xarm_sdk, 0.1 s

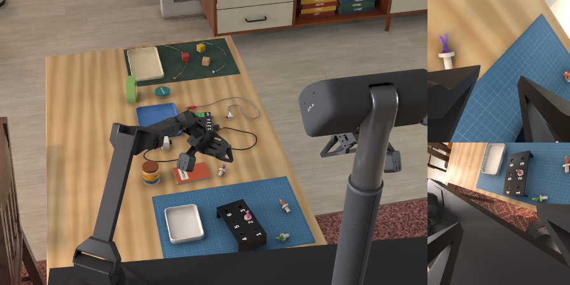R 253 -98 1071, 18 67 -72, 59 -66 -47, 66. L 542 126 832, 11 -55 -83, -77 -57 27, 35. Camera -881 284 2050, 78 -7 -63, -10 -100 -1
right.set_servo_cartesian([253.1, -97.9, 1071.0, -147.1, -31.1, 23.3])
right.set_gripper_position(850)
left.set_servo_cartesian([542.2, 125.8, 832.4, 161.6, -29.2, -44.3])
left.set_gripper_position(447)

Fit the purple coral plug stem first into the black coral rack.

right.set_servo_cartesian([253.1, -98.0, 1070.9, -147.2, -31.0, 23.4])
left.set_servo_cartesian([571.9, 129.1, 822.4, 162.8, -25.5, -33.5])
